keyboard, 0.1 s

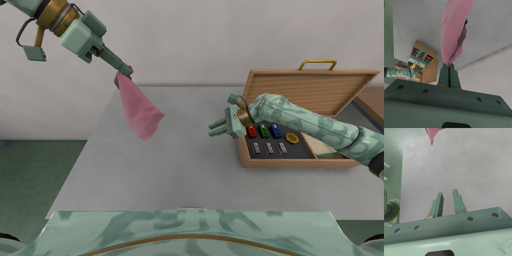R 80 417 287, -74 67 6, 7 -1 100, 24. L -179 188 328, 48 86 19, -43 4 90, 2. Base. Head 0 54. Camera 591, 0 81 58, 100 0 0

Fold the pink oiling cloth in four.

L> i1 e3 l1 x2
